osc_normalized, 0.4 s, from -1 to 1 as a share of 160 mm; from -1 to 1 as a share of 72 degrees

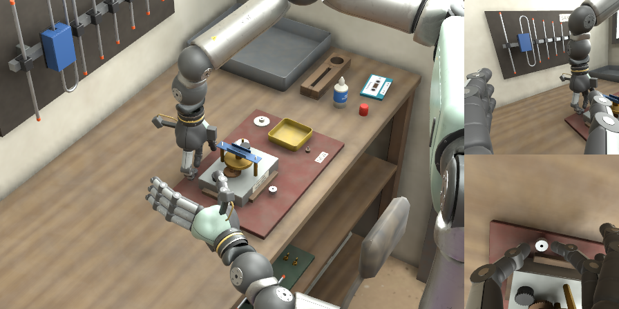R 632 -182 38, 1 -1 -100, -9 -100 1, 27, tips 0 -25 145, 23 83 143, 0 20 146, -23 83 143. L 577 72 224, 66 -74 14, -70 -67 -24, 126, tips 0 76 145, 23 -74 147, 0 -74 147, -23 -74 147. Base. Camera 278 1133 1249, 15 -74 -65, -98 -18 -1

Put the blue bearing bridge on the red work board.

[-0.112, -0.007, 0.391, -0.034, -0.097, -0.051, 0.54, 0.000, 0.018, -0.003, 0.000, 0.072, -0.051, 0.000, 0.000, 0.000, 0.000, 0.064, -0.049, 0.000, 0.000, 0.000, 0.000, 0.000, 0.000, -1.00, 0.000, 0.000, 0.000, 0.000, 0.000, 0.000, 0.000, 0.000, 0.000, 0.000, 0.000, 0.000, 0.000, 0.000, 0.000]
